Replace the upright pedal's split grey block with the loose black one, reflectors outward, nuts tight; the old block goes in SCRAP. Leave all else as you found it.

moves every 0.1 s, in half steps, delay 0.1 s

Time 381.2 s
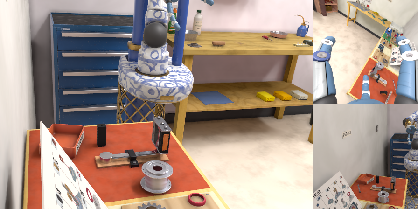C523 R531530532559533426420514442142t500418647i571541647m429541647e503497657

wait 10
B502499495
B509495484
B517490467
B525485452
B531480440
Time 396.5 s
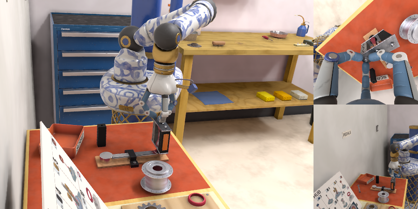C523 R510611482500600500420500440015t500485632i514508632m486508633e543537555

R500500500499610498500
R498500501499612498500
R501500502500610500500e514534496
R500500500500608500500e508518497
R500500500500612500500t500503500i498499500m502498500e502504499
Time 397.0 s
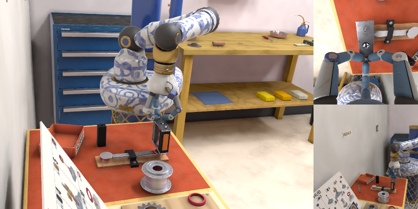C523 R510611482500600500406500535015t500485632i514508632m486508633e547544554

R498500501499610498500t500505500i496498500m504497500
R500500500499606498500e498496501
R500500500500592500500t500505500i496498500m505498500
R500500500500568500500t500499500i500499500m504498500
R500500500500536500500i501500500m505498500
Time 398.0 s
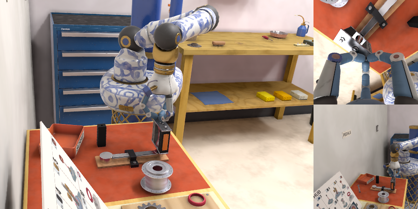C523 R511611482500600500440500580005t500490632i511506632m493504632e546543555

R499500498500386500500t500504498i494496496m505497496
R499500498500386500500
R499502498500388500500
R499502498500386500500m506497496
R501502497499386503500e483474504
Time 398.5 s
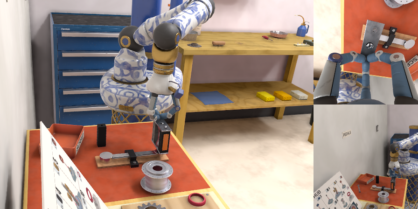C523 R510611482501600500401501490004t500490632i510506632m492505632e542534555

R501502497499384503500
R502502499500386500500
R502502499502388499500e483480499
R502502499500386500500
R503502498501386502500
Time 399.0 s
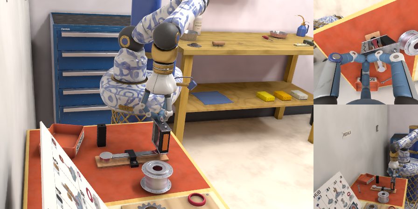C523 R510610482500600500458500409004t500491632i510506632m492505632e536527556

R502502499500386500500
R502502499500386500500t500504498i494496496m508496495
R503502501501386502500
R503502501501384502500t500505497i493495495m509496494
R503502501500386500500i492495495m510496493
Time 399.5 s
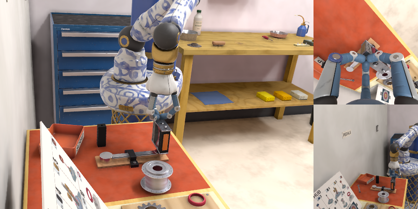C523 R510610481500600500557500418004t500490632i510506632m492505632e529519556

R503502501500386500500
R503502501501386502500
R503502501501386502500e485492498
R501502502500384500500e490494499
R501504502500390500500t500505497i493497496m508497495e498498501
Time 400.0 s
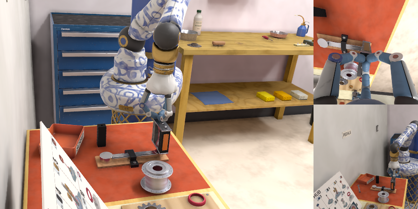C523 R510610481500600500600500508004t500490632i510505632m492505632e522514555

R501504502501408502500t500502499i498499498m503499498
R501504502501432502500t500499500i501500500m499500500
R501504502500460500500t500498500i501501500m499501500
Rt500497500i502501500m498501500
R498502501t500497500i503502500m497502500
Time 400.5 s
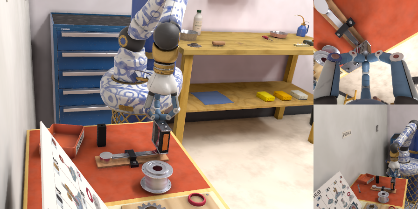C523 R511610481500600500575500566006t500489632i510506632m491505632e519513555

Rt500496500i504502500m496502500
Ri502501500
Rm497502500
hold
Rt500500501
R500502500
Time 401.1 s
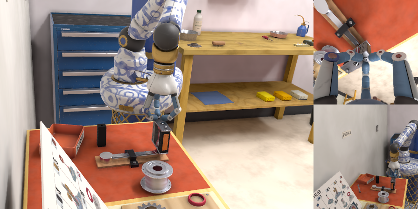C523 R510611482500600500576500565015t500484632i513508632m486508632e519513555

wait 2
R498500501500546500500
R498500501500592500500
R500500500500614500500
R502500499500614500500t500499500
R502500499499614498500
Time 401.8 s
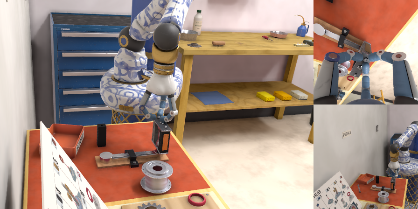C523 R510611482499600500598501518015t500485632i514507632m486508632e524516556

R501500502499614498500
R498502501501614497500m500500501
R500500500502614499500
R500500500500614500500
R500500500500614500500
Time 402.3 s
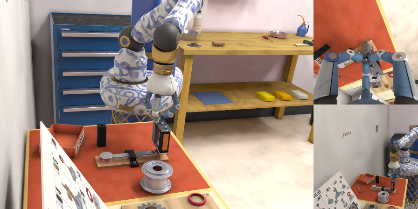C523 R510611482500600500565500424015t500484632i513507632m487508632e533524556

R500500500499616498500
R500502500499616498500
R498502501500614500500
R500500500502614499500
R501500502499614498500m499500500
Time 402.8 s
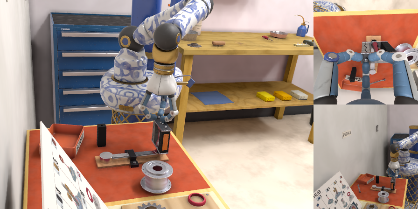C523 R510611482500600500467500406015t500484632i513507632m487508632e540532556

R501500502499614498500
R500500500500614500500i500501501
R499502498500616500500
R500500500500614500500e517536496
R499500503499614498500
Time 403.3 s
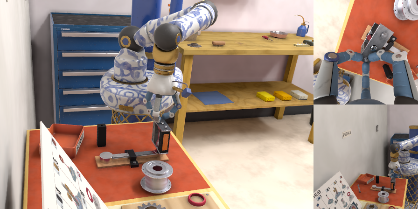C523 R510611481500600500402500481015t500484632i513508632m486508632e545540555

R500502500499614498500
R500500500500614500500t500503500i498499500m502499500e503508498
R500500500500614500500t500505500i496498500m504498500
R498500501500610500500e500498500
R500500500500596500500t500504500i496497500m504497500e496490500
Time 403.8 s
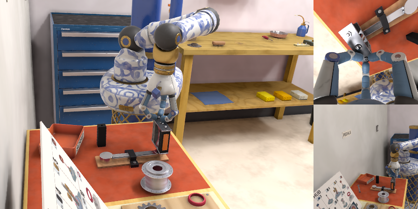C523 R510611481500600500434500575012t500486632i512507633m488507632e547545554

R500502500499570498500t500499500i501501500m504497500
R500502500499536498500i501501500m504497500
R501502502500500500500t500501499i498500499m501499499
R500500500500450500500t500505498i494497497m503498498
R499500498500408500500t500507496i490495494m505497495
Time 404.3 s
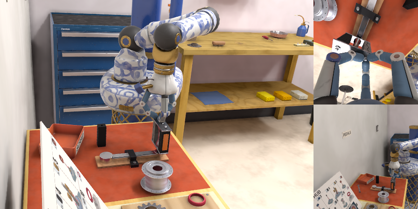C523 R510611482500600500478500597007t500487632i512506632m492504632e547544554

R499500498501388502500t500507496i490494494m507496495
R500500500501386502500i492494494m507497494
R500500500500386500500e486474504
R500500500500386500500i493493495
R500500500500386500500
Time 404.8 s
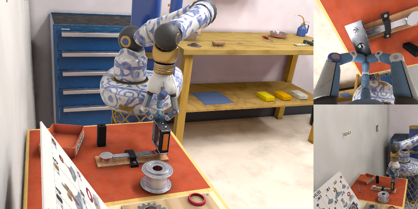C523 R510611482500600500408500540004t500490632i509506632m492504632e543537555

R500500500500386500500
R502500499500386500500
R502500499500386500500
R502500499500386500500e483478499
R502502499500386500500i494492494m508496494
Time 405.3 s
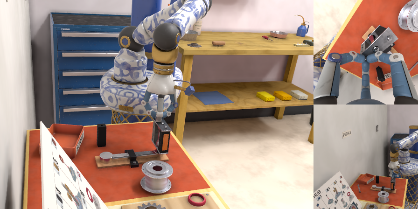C523 R510611482500600500419500441004t500490631i509506632m492505632e538528556

R502502499501386502500
R500500500501386502500
R501500502500388500500
R501500502500386500500
R500500500500386500500
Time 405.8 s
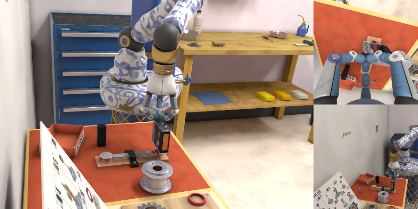C523 R510611481500600500509500400004t500490631i509505631m492505631e531522556

R500500500501386502500
R501502502501386502500
R501502502500386500500
R500500500500388500500
R500500500500386500500e488492500
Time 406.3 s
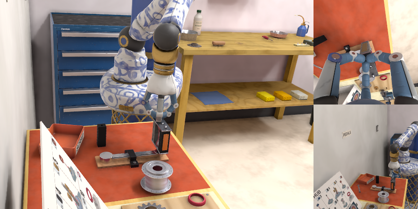C523 R510611481500600500590500457004t500490631i509504631m492505631e523515555

R499500503498384501500e501500502
R498502501499390503500t500504498i495496497m506497496
R498502501501408502500t500501500i498498499m502499499e497500499
R498502501500438500500t500499500i501500500m499500500e507504500
R498502501500508500500t500498500i501500500m499501500
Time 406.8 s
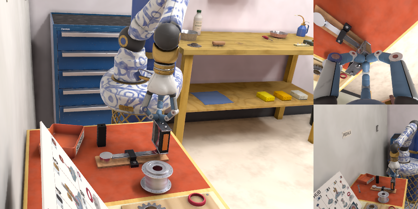C523 R510611481500600500586500551004t500490632i509505632m492505632e521514555

R498502501500574500500t500498500i502501500m498501500
R500502500500610500500t500498500i502501500m498501500
R500500500499616498500t500497500i503501500m498501500
R500500500499614498500
R500500500502614499500t500499500
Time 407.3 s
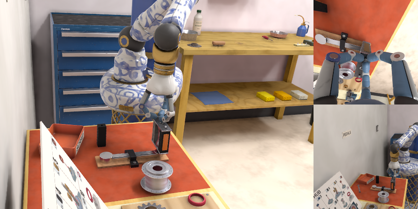C523 R510611482500600500600500497010t500486632i512506632m489507632e528519556

R500500500502614499500i500501500m499500500
R500500500500616500500i500501500e523522499
R500500500499616498500m498501500
R500500500499614498500t500499501i501501501
R500500500500614500500m499501501
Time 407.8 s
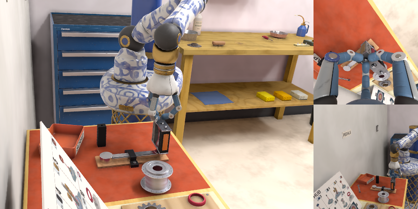C523 R510611481500600500547500412013t500485632i513507632m488507632e535525556

R501500502500614500500
R498500501500614500500
R498502501499614498500
R500502500499614498500
R501500502499614498500
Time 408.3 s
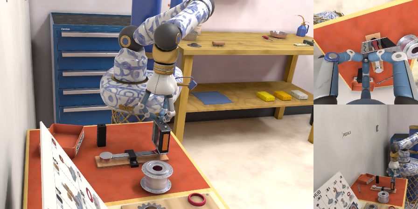C523 R510611481500600500448500415015t500484632i514507633m487508633e542534555

R500502500500614500500i500501500
R500502500502616499500
R500500500501616497500m499499500e515536493
R500500500499614498500
R500500500500614500500m499500500
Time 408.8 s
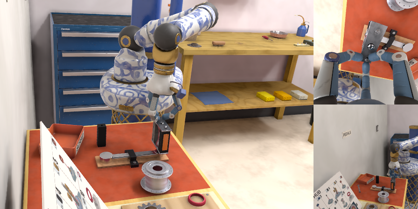C523 R510611482501600500400501502015t500484633i514508632m487508633e546542554

R500500500500614500500t500503500i498499500m502499500
R500502500500614500500t500505500i496498500m504498500e500500500
R500500500500610500500e497490502
R498500501500594500500t500504500i500500501m504498500
R500502500500572500500t500499500i501501500m504498500
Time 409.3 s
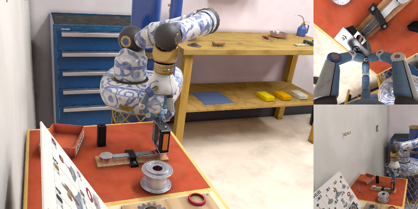C523 R510611481500600500450500587009t500488633i512507633m489506633e547545554

R501502502500540500500m504498500
R498502501m502499500
Rt500504498i496498498m502499498
Rt500507497i493496496m504497496
R497500499500492500500t500508496i491494494m507496494
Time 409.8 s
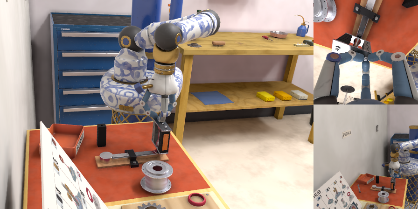C523 R511611482500600500482500598008t500487633i512507632m493505632e548547554

R498500501500454500500t500507496
R498500501500410500500
R498502501500390500500m507496495
R499502498500384500500e488474503
R499500498500386500500
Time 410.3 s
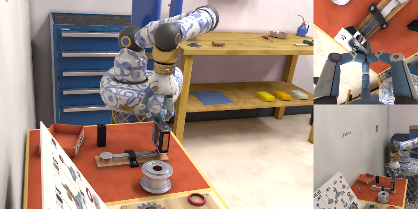C523 R510611482500600500435500576004t500490632i510506631m493504631e546542555

R499502498500384500500
R499502498500384500500
R501502497500384500500i495493496
R501502497500386500500
R501502497500386500500
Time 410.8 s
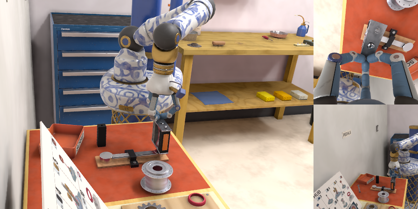C523 R510611482500600500402500482004t500490631i509507631m493504631e541534555

R502502499498384501500e482474502
R502502499498384501500
R503502498501384502500
R503502498501384502500
R503502498501386502500
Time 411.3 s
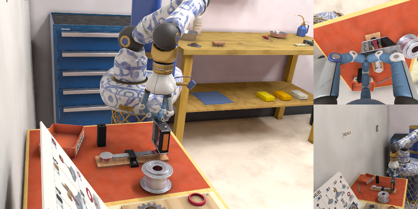C523 R510611482500600500466500406004t500490631i510506631m493504631e536526556

R503502501500384500500
R503502501500386500500
R503502501500384500500
R503502501501386502500
R503502501501384502500
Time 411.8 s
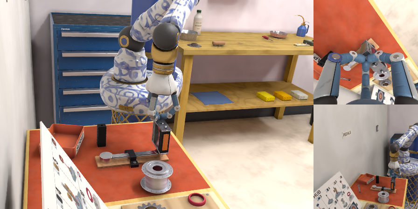C523 R510611481500600500564500424004t500490631i510506631m493504632e527518556

R501502502501384502500
R502502503500386500500e478486500
R502502503500384500500e494494502
R499502503501388502500t500504498i496495497m506497496e498498501
R499502503501408502500t500501499i499498499m502499499
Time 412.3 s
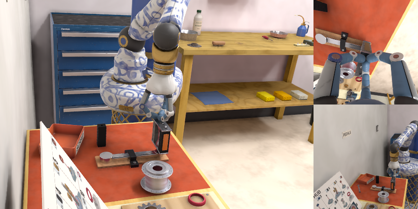C523 R510610481500600500598500518004t500490631i510505632m493504632e522514555

R499502503500436500500t500499500i501500500m499500500
R499504503500508500500t500499500i501501500m499501500
R497504502500574500500t500498500i502501500m499501500
R498502501500610500500t500498500i502501500m499501500
R498500501499616498500t500497500i503501500m498501500
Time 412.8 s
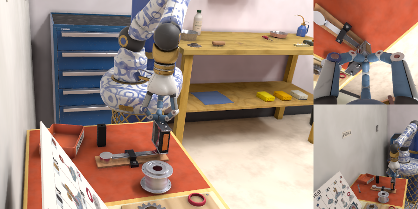C523 R510611481500600500592500538008t500488632i511506632m491505632e522515555

R500500500499616498500i501501500
R500502500500614500500t500499500m498500499
R500500500500614500500i499500500
R500500500499616498500
R500502500499614498500m499501500
